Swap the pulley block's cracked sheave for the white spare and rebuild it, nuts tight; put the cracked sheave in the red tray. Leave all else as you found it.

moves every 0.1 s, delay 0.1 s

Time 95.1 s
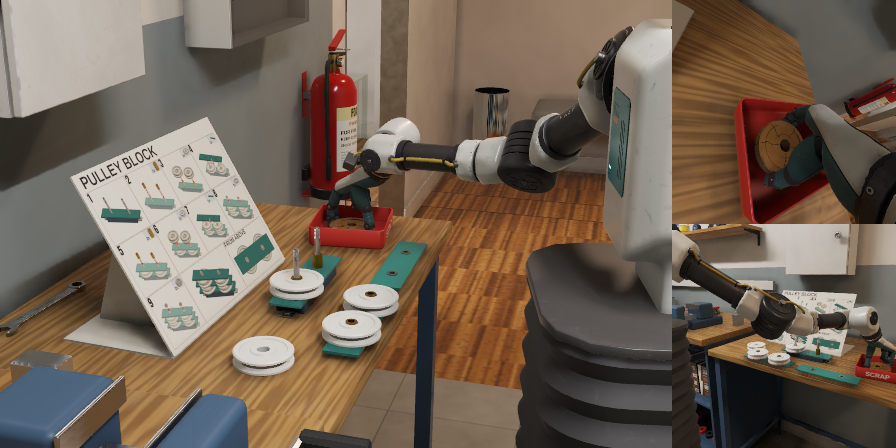C518 R508648693500600500432500573089t514496624i524599625m506601626r490543556l478542551e580590616

Rm500502500r500499504l500499503
Ri500502500r500498506l501498505
Rr500500504l500500503
Rt501499500r500500503l500501503
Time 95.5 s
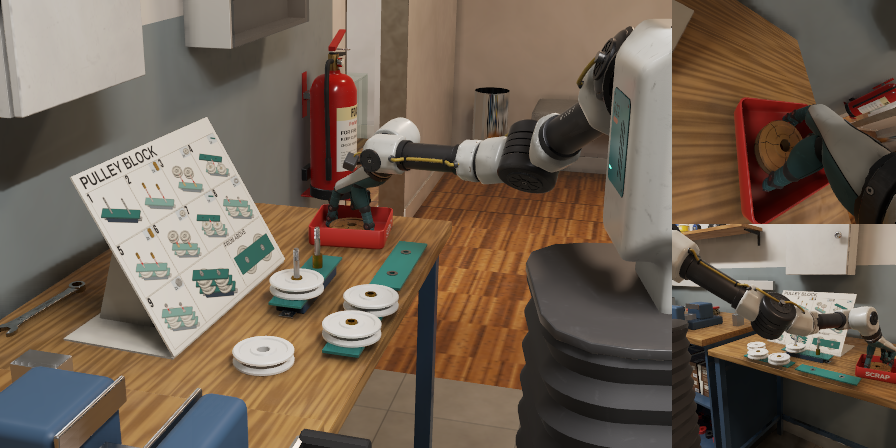C518 R508648693500600500432500573096t514491624i524604625m506604626r490541560l478540554e580590616

R501497498r500500502l500500502
R501490498r500500502
R501483498r500500502
R501476499l501500501
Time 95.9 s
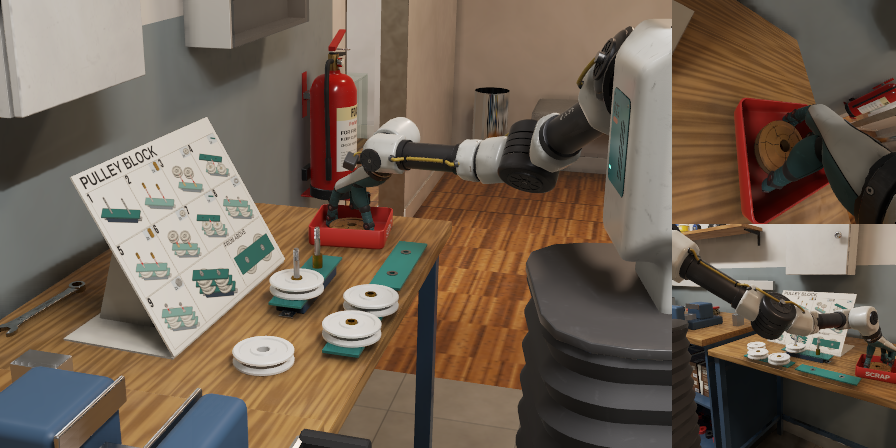C518 R508647693500600500432500573096t515490624i524603625m506604625r490541564l478540558e580590617

R501473498r500499501
R501475498r500499501
R501480498l500499501
R501489498
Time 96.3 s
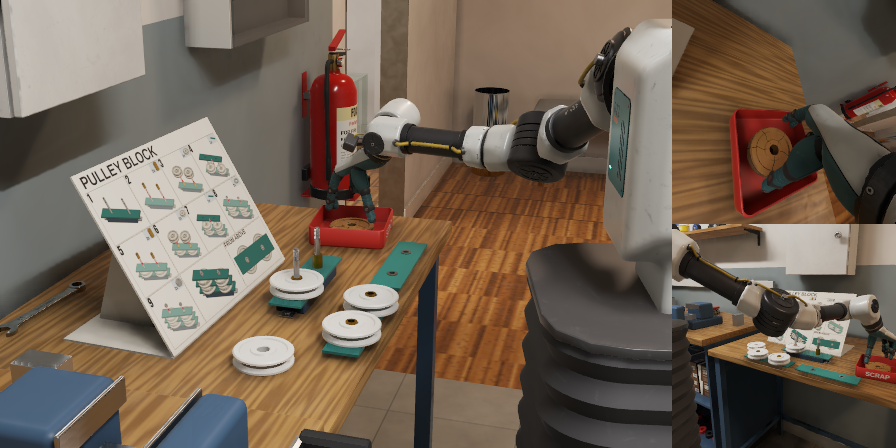C518 R508637693500600500432500573096t515490624i524603625m506604625r490540566l479540559e585586620

R501495498
hold
hold
R500488494500498500500
R498480486500496500500
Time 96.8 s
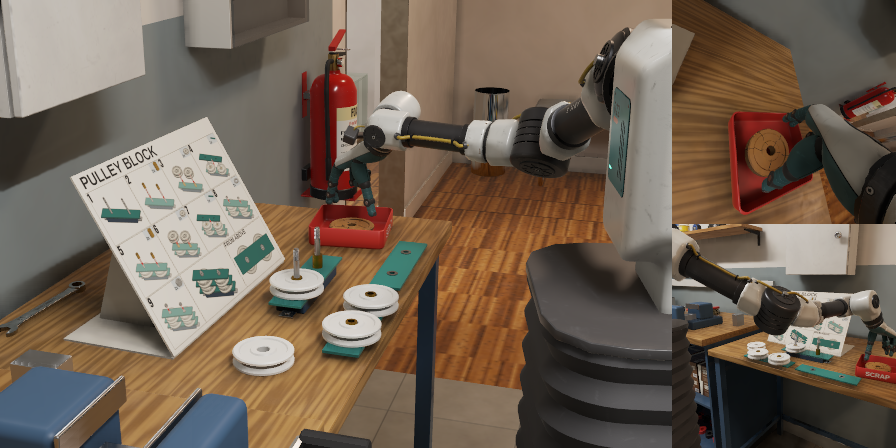C518 R508635693500600500432500573096t515490624i524603625m506604625r490540566l478539560e585586621

R494482471500491500500
R490492455500486500500
R487497445500483500500
R487498444500483500500
